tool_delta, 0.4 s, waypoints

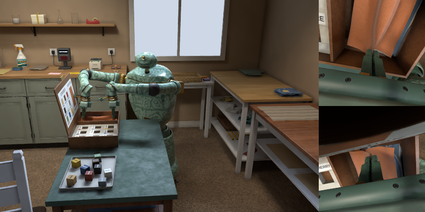R -535 754 1901, -16 99 -3, -9 1 100, 3. L -322 754 1917, 1 100 0, -10 0 100, 3. Base. Camera 834, 0 33 94, 100 -1 0

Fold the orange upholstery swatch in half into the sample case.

R497531517499501500502 L501531518500500500502 B500500500
